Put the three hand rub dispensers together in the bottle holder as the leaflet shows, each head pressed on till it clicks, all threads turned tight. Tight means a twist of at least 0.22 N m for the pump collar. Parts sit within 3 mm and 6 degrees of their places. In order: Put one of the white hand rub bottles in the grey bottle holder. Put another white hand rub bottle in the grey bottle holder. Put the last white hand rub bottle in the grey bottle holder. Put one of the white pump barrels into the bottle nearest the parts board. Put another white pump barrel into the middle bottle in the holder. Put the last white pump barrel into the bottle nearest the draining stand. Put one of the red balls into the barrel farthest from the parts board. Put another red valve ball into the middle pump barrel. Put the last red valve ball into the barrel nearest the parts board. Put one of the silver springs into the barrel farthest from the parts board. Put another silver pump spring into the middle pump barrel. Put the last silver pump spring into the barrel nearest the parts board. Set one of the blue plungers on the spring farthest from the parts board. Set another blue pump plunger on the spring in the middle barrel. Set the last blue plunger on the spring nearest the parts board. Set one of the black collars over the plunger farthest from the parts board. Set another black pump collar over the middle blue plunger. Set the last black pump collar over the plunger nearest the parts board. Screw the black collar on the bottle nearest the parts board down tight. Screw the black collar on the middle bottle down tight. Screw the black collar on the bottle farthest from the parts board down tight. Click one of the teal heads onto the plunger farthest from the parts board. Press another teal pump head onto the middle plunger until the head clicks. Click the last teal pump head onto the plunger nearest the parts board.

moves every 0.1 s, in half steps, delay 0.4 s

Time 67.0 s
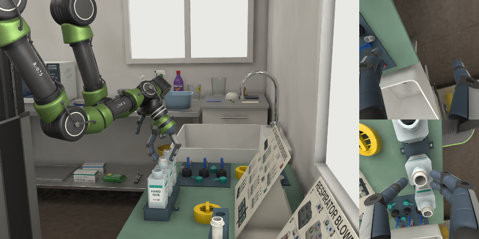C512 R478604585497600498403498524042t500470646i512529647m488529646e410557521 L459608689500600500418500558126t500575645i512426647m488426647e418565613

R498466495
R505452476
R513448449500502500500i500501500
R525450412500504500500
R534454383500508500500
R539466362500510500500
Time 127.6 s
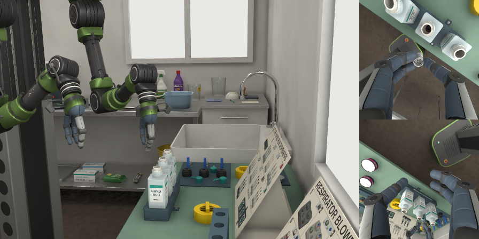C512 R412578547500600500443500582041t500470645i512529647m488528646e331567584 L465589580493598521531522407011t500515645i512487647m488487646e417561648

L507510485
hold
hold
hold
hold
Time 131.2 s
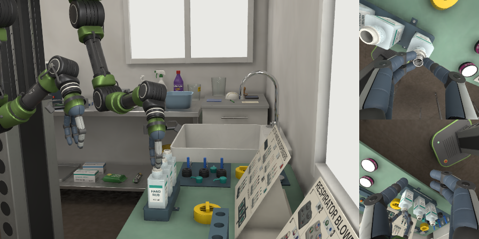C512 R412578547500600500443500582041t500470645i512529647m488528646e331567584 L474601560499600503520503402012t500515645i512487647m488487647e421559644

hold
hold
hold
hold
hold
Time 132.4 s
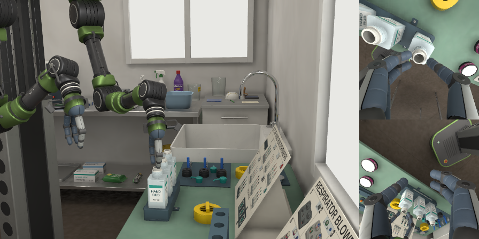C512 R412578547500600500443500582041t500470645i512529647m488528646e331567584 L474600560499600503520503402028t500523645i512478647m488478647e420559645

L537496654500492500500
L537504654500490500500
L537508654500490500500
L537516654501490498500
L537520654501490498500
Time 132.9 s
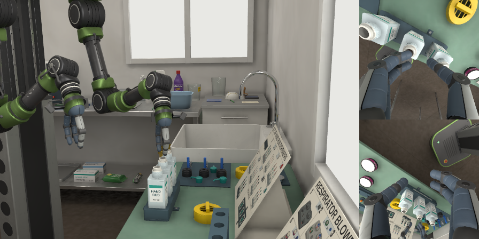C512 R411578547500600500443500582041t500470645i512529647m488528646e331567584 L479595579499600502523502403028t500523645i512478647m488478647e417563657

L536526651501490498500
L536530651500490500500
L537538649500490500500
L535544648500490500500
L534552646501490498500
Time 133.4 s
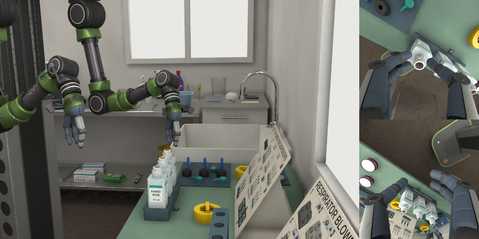C512 R412578547500600500443500582041t500470645i512529647m488528646e331567584 L487597612499600501529501404028t500523645i512478647m488478647e410567670

L534558641501490498500
L532568636501492498500
L531576629503492499500
L526580611
L523578590503496499500
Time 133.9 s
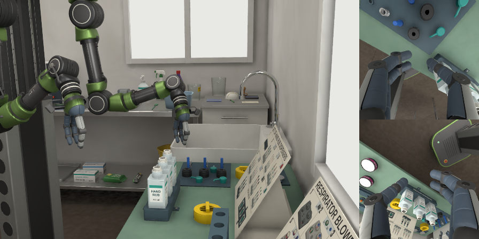C512 R412578547500600500443500582041t500470645i512529647m488528646e331567584 L496606648499600500537500407028t500523645i512478647m488478647e406567675

L514564561
L507546538
L502524519
hold
L499500502500500500500
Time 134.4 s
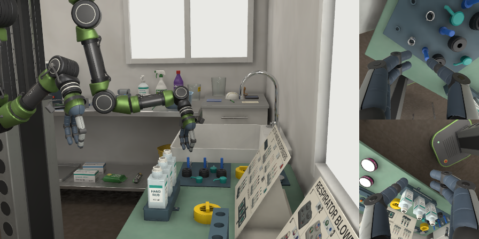C512 R412578547500600500443500582041t500470645i512529647m488528646e331567584 L503622675499600500542500409028t500523645i512478647m488478647e411567678

L498498499
hold
hold
hold
hold
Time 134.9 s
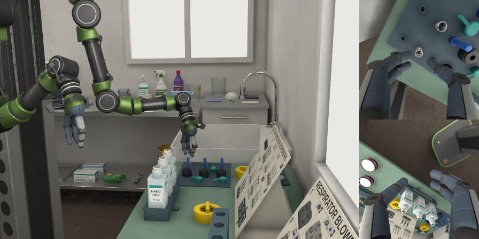C512 R412578547500600500443500582041t500470645i512529647m488528646e331567584 L504629680500600500542500409028t500523645i512478647m488478647e413566679

hold
L496498498
hold
L498498499
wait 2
L498514499t500499500i500502500m500502500
L496530498499500497500t500496499i500504499m500504499
L496546498t500499500i500502500m500501500
L496548498t500496499i500504499m500503499
L498540499t500501500i500501500m500501500
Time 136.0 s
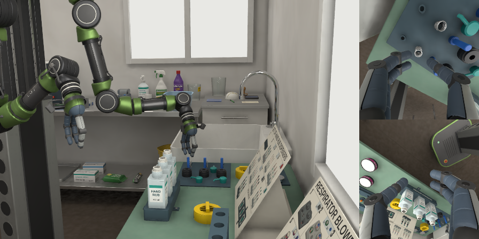C512 R412578547500600500443500582041t500470645i512529647m488528646e331567584 L504629679499600500542500409028t500523645i512478647m488478647e413566679

L498528499t500497499i500503499m500503499
L498514499t500500501i500501500m500500501
Lt500497500i500503500m500502500
Li500502500
Lt500501500i500498500m500499500
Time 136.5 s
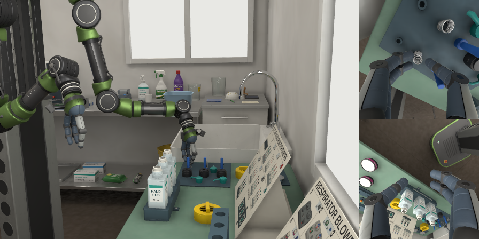C512 R412578547500600500443500582041t500470645i512529647m488528646e331567584 L504638679500600500542500409021t500520645i512482646m488481646e413566679

hold
Lt500498501i500503501m500504501
Lm500505500
Li500504500
Lt500495500i500506500m500506500
Lt500494500i500506500m500506500
Lt500499500i500503500m500501500
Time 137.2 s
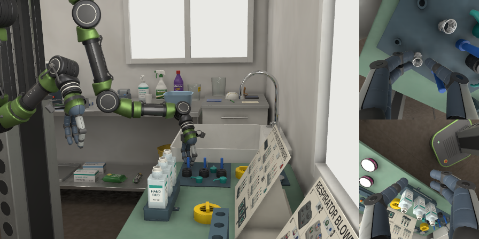C512 R412578547500600500443500582041t500470645i512529647m488528646e331567584 L504639679500600500542499409020t500519645i512482646m488482647e413566679

Lt500496498i500502498m500503498
Lt500495497i500503497
L498496499t500493497i500505498m500505498
L498480499t500494498
L496456498
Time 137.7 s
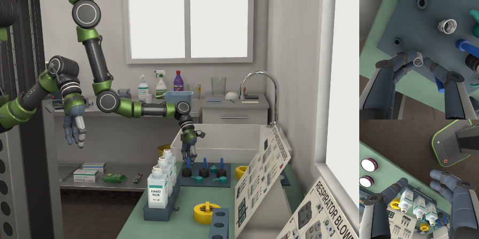C512 R412578547500600500443500582041t500470645i512529647m488528646e331567584 L504639679500600500542499409011t500516647i512488648m488487648e413566679

L493422490502500501500
L489394475504500502500
L481378445505502503500
L470378416507504503500
L460390389509506504500
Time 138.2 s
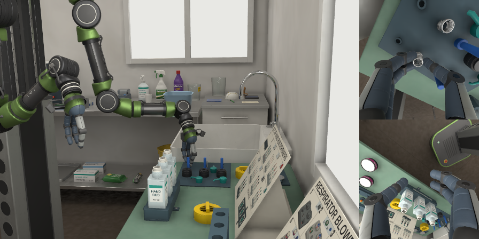C512 R412578547500600500443500582041t500470645i512529647m488528646e331567584 L504636679500600500542499409010t500515645i512488647m488487647e413566679

L455404374509508504500
L451418363509508504500
L449428358508508506500
L447438352508506506500
L448446351511506505500
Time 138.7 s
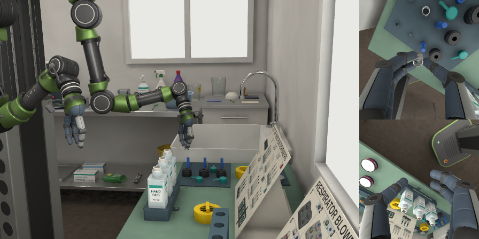C512 R412578547500600500443500582041t500470645i512529647m488528646e331567584 L501615669499600503541503409010t500515645i512488647m488487647e408567677

L447454348511508505500
L447462346509508504500
L446468345509508504500
L444476344507506503500
L445484347507506503500
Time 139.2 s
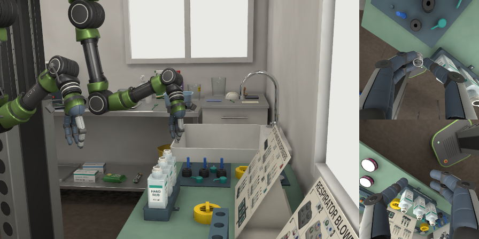C512 R412578547500600500443500582041t500470645i512529647m488528646e331567584 L489597635496599513535513407010t500515645i512488647m488487647e408567672

L448494355505504503500
L456504376504504502500
L464510402502502501500
L475512436
L484510462
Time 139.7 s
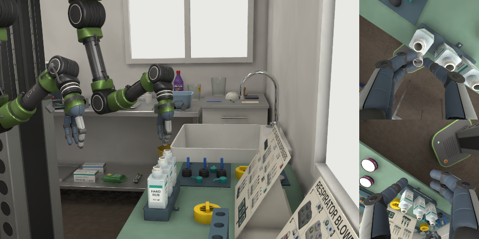C512 R412578547500600500443500582041t500470645i512529647m488528646e331567584 L478591601494598521529522407010t500515645i512488647m488487647e416564660

L492506483
hold
hold
hold
hold
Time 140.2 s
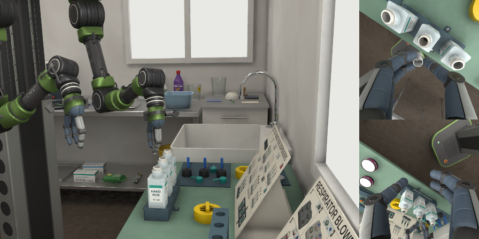C512 R411578547500600500443500582041t500470645i512529647m488528646e331567584 L471593581494597524528524407010t500515645i512488647m488487647e419561649

hold
L500500504
L499500506
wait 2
L499498502
hold
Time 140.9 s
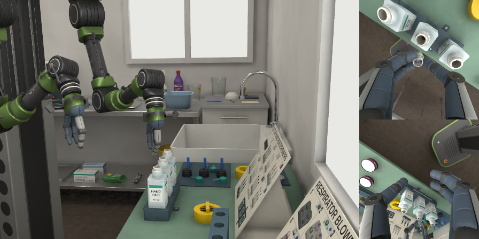C512 R411578547500600500443500582041t500470645i512529647m488528646e331567584 L471593580494597523528524407010t500515645i512488647m488487647e419561649

hold
L508502506504500502500
L519506511505500503500
L531508514507500503500
L534512511507500503500
L529514509507500503500
L519514507
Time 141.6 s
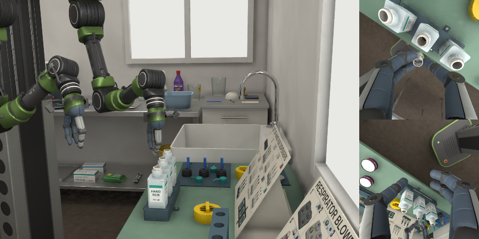C512 R411578547500600500443500582041t500470645i512529647m488528646e331567584 L471593581493597523528524407010t500515645i512488647m488487647e419561649

L509512504
L504508502
L501506498
L500504496
L499502497495500497500
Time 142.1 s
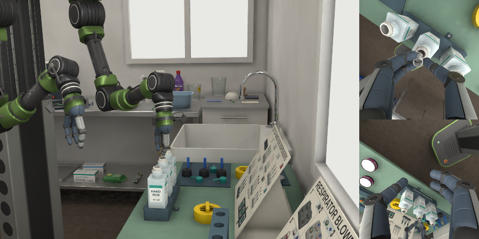C512 R412578547500600500443500582041t500470645i512529647m488528646e331567584 L477596583491595529527530409010t500515645i512488647m488487647e423559646

L497500501490500498500t500495499i500505498m500506498
L497502507485500495500
L496504509481500493500
L496506509483500494500
L497506505486500496500
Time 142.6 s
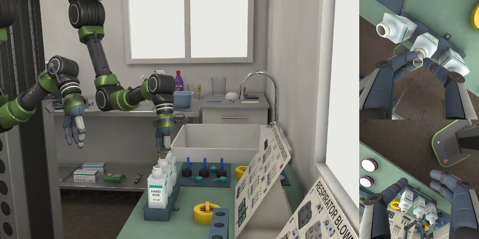C512 R412578547500600500443500582041t500470645i512529647m488528646e331567584 L478598582491596527527529408010t500515645i512488647m488487647e423559646

L498508504490500498500
L498510504492500498500
L497510507490500498500
L496506509486500496500
L497504507
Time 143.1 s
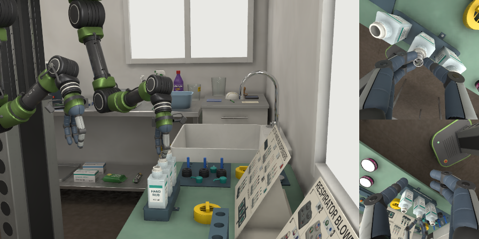C512 R411578547500600500443500582041t500470645i512529647m488528646e331567584 L478599583495599516528517405010t500515646i512488647m488488647e419562652

hold
hold
hold
hold
hold
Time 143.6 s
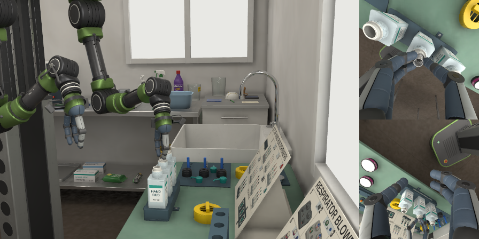C512 R412578547500600500443500582041t500470645i512529647m488528646e331567584 L478601584496600509528509405010t500515646i512488647m488488647e416564656

Lt500497499i500502499m500503499
Lt500501500i500500501m500501500
Lt500502500i500498500m500498500
Lt500503500i500497500m500497500
Lt500504500i500496500m500496500
Lt500507500i500491500m500491500
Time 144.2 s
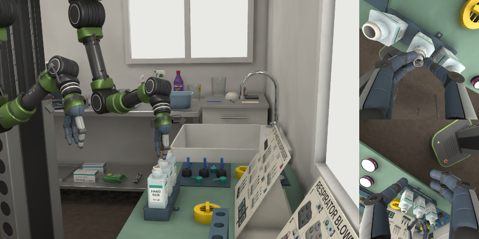C512 R412578547500600500443500582041t500470645i512529647m488528646e331567584 L478601584497600508528509404010t500515646i512488647m488488647e416564657

Lt500505500
Lm500495500
hold
hold
hold
hold
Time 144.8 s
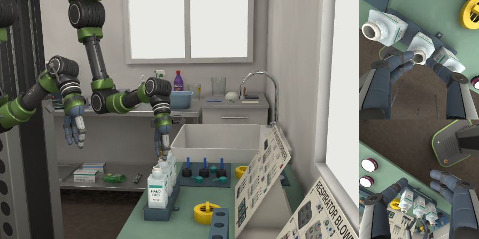C512 R412578547500600500443500582041t500470645i512529647m488528646e331567584 L478601584497600508528509404025t500523646i512480647m488480647e416564657

hold
L501488507
L506478516
L518470543498498499500
L533468572498496499500
L549476608498494499500
L563482632498492499500
L569496646496490498500
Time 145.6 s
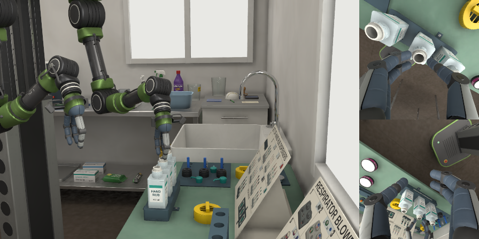C512 R412578547500600500443500582041t500470645i512529647m488528646e331567584 L478600584497600508528509404028t500523646i512478647m488478647e416564657

L571504652496488498500
L571516652496488498500
L571524652499488497500
L570532649499488497500
L569540646497488497500
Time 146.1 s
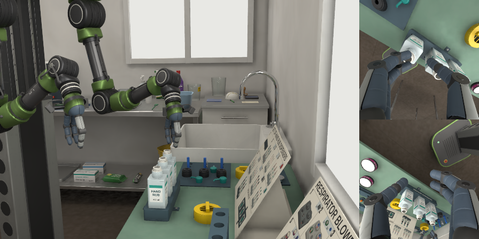C512 R412578547500600500443500582041t500470645i512529647m488528646e331567584 L487595604497600506532507405028t500523646i512478647m488478647e416565665

L568550644497488497500
L567560641497488497500
L564574635499488497500
L559584626499490497500
L549590608499492497500
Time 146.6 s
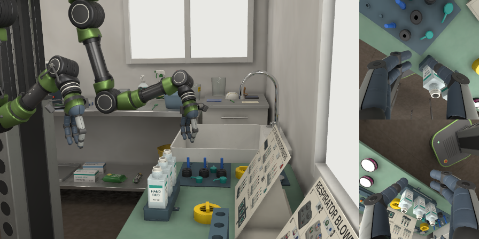C512 R412578547500600500443500582041t500470645i512529647m488528646e331567584 L505601639498600503541504409028t500523646i512478647m488478647e417565672

L539590588499494497500
L525574560
L516554536
L506528516
L501510507
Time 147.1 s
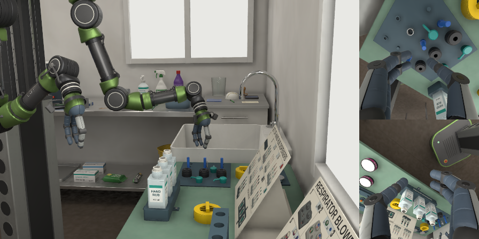C512 R412578547500600500443500582041t500470645i512529647m488528646e331567584 L519617668499600500549501413028t500523646i512478647m488478647e425564678

hold
hold
hold
hold
hold
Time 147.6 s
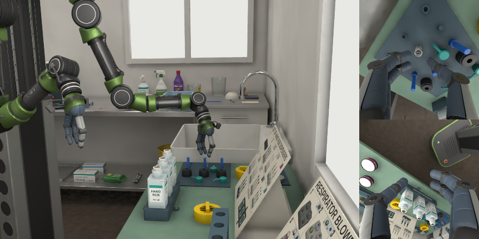C512 R412578547500600500443500582041t500470645i512529647m488528646e331567584 L523628677499600500550500413028t500523646i512478647m488478647e429562681

L497498497
hold
L497498497
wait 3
L497514501t500496498i500502499m500502499
L497530501t500494498i500504499m500504499
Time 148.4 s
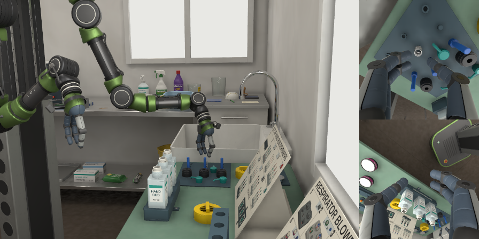C512 R412578547500600500443500582041t500470645i512529647m488528646e331567584 L523628676500600500550500413028t500523646i512478647m488478647e429562681

L497546501498498499500t500497499i500502499m500502499
L498550499t500496499i500503499m500503499
L498542499
L498528499501500498500i500502500m500502500
L498514499t500502501i500500501m500499501
hold
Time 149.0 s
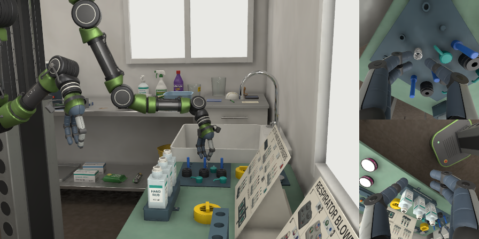C512 R412578547500600500443500582041t500470645i512529647m488528646e331567584 L523633676499600500550500413021t500519645i512480646m488481646e430562681

hold
hold
Lt500497500i500504500m500504500
Lt500496500i500505500m500505500
Lt500496500i500505500
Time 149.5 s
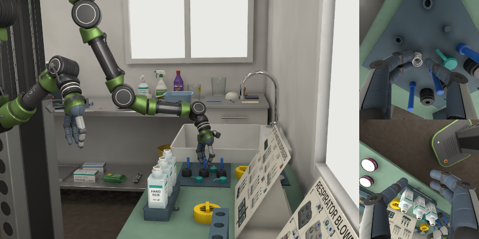C512 R412578547500600500443500582041t500470645i512529647m488528646e331567584 L523639676500600500550500414020t500519645i512481646m488482646e431561681

Lt500496500i500505500m500505500
Lt500496500i500505500m500505500
Lt500501500i500501500m500505500
Lt500498499i500502499m500502499
Lt500495498i500503498m500502498
L498494499m500501499
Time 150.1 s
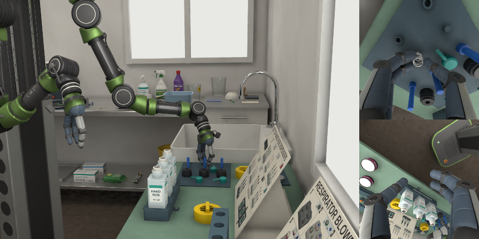C512 R412578547500600500443500582041t500470645i512529647m488528646e331567584 L523639676500600500550500414013t500516645i512485647m488486647e431561681

L498478499t500495499i500503499m500502499
L496458498t500497499
L492430490502500501500m500503499
L482408476504502502500
L464394448505502503500
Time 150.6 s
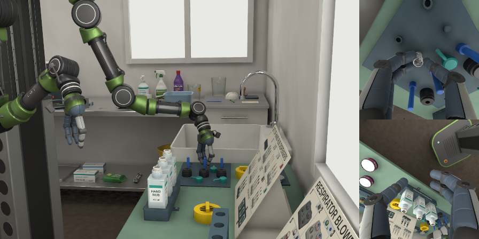C512 R412578547500600500443500582041t500470645i512529647m488528646e331567584 L523639676500600500551500414011t500515645i512486646m488487647e431561681

L447392423506502505500t500496499m500504499
L433398401510502507500i500504499
L425406391510504507500
L421416385512504508500
L418424381510504507500
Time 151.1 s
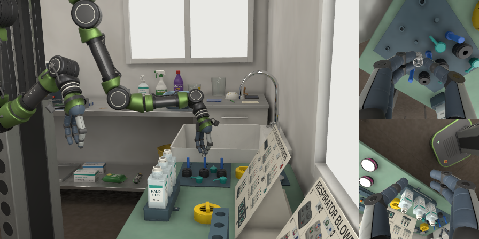C512 R412578548500600500443500582041t500470645i512529647m488528646e331567584 L519622671499600502550502413011t500515645i512486647m488487647e426563679

L418432377512504508500
L416438376510504507500
L415446373510502507500
L413452372510502507500
L415462373510502507500
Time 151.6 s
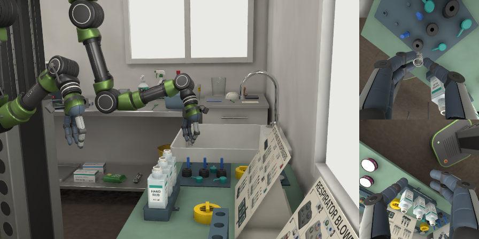C512 R412578547500600500443500582041t500470645i512529647m488528646e331567584 L503603647495599511547512413011t500515646i512487647m488487647e416566673

L417472378508504506500
L429488397
L444500417503502503500
L461508445
L476508467
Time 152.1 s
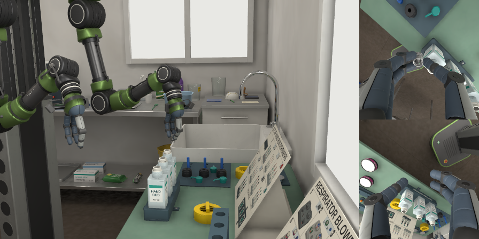C512 R412578547500600500443500582041t500470645i512529647m488528646e331567584 L485592619491598519544521413011t500515646i512487647m488487647e414566667

L487506485
hold
hold
hold
hold
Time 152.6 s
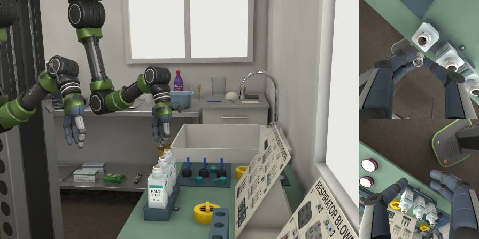C512 R412578547500600500443500582041t500470645i512529647m488528646e331567584 L475593605489597522543524413011t500515646i512487647m488487647e414565662

hold
hold
L500500504
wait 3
L507502508
L517504515502500501500
L527508519
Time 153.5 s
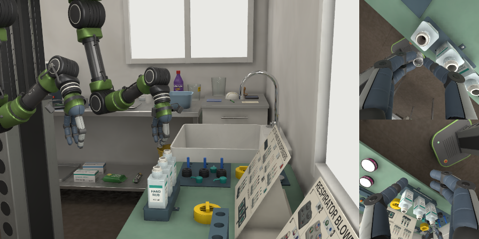C512 R412578547500600500443500582041t500470645i512529647m488528646e331567584 L475593604489597521543524413011t500515646i512487647m488487647e413565662

L531510519504500502500
L526514514
L517514510
L506514505
L501510503
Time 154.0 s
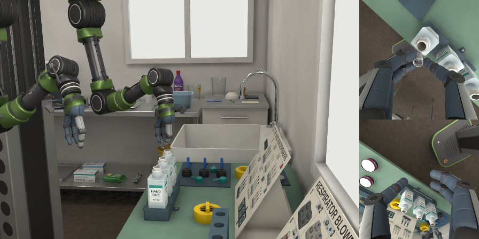C512 R412578547500600500443500582041t500470645i512529647m488528646e331567584 L478594606488597522543525413011t500515646i512487647m488487647e414565662

L500506500
L502502496
L501502498496500498500
L499502502491500496500
L496504505485500493500
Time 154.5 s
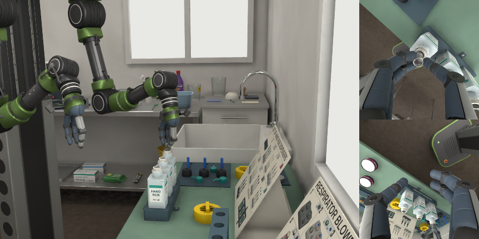C512 R412578547500600500443500582041t500470645i512529647m488528646e331567584 L481597608488596523543526413011t500515646i512487647m488487647e416565661

L495504506480500491500
L495506506482500492500
L496506505487500494500
L497508505491500496500
L498508504493500497500
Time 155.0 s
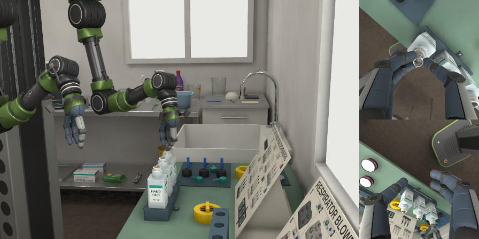C512 R412578547500600500443500582041t500470645i512529647m488528646e331567584 L482598607491598518543520412011t500515646i512487647m488487647e414565663

L497510505491500496500
L495508506490500493500
L495504506492500494500
hold
hold
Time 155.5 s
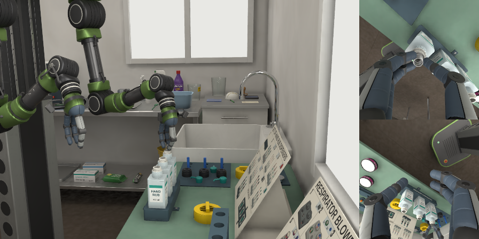C512 R412578547500600500443500582041t500470645i512529647m488528646e331567584 L481600608495599509544510411011t500515646i512487647m488487647e410566667

hold
hold
Lt500498499i500502499m500502499
Lt500499500i500501500m500501500
Lt500502500i500498500m500498500
Lt500503500i500497500m500497500
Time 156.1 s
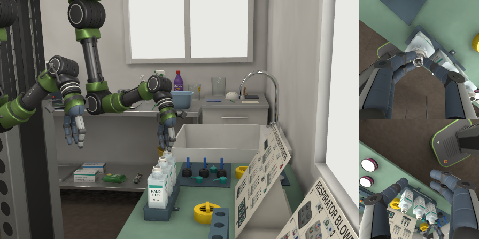C512 R411578547500600500443500582041t500470645i512529647m488528646e331567584 L481601609497600505544505410011t500515646i512487647m488487647e406567670

Lt500504500i500496500m500496500
Lt500507500i500493500m500492500
Lt500505500
Lm500495500
hold
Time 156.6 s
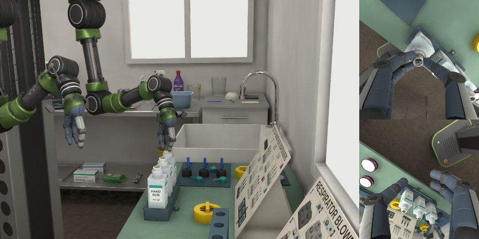C512 R412578547500600500443500582041t500470645i512529647m488528646e331567584 L481601609497600505544505410014t500517646i512485647m488485647e406567670

hold
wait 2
L498488504
L501478512
L511476534
L522484563500502500500
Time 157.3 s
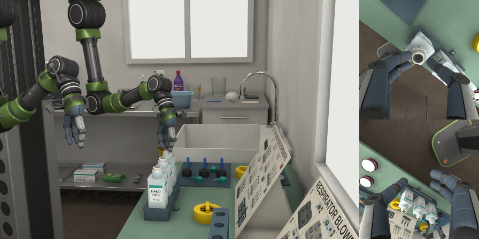C512 R412578547500600500443500582041t500470645i512529647m488528646e331567584 L481601609497600505544505410028t500523646i512478647m488478647e406567670

L532504594500504500500
L540526615500506500500
L545546626500508500500
L546560629500508500500
L545566628501508498500
